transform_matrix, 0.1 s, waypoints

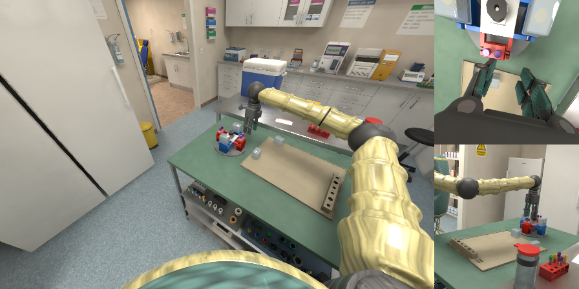R 819 -362 163, -1 -1 -100, 60 -80 0, 50. Base. Head -12 40. Camera 134 -18 655, 75 -15 -64, -20 -98 0
matrix: 0.802 0.597 -0.009 0.819 0.597 -0.802 -0.008 -0.362 -0.011 0.001 -1.000 0.163; gripper: 0.050
base: 0.000 0.000 0.000
head: -0.201 0.694

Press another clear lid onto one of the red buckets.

matrix: 0.817 0.576 -0.012 0.818 0.576 -0.817 -0.003 -0.443 -0.012 -0.004 -1.000 0.160
base: 0.000 0.000 0.001
head: -0.184 0.693
